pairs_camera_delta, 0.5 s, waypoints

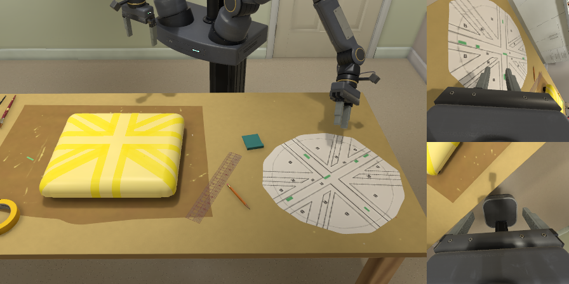R -259 -378 1339, 0 73 69, -82 -39 42, 110. L 409 -61 1192, -19 98 -12, -72 -22 -66, 34. Camera 1626, 0 -73 -68

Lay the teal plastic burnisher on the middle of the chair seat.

R: position x=+0 y=+0 z=+0 rotation rx=-0.1 ry=+0.0 rz=+0.0 | L: position x=-190 y=+1 z=+14 rotation rx=+11.3 ry=+21.7 rz=-10.1 grip=+42
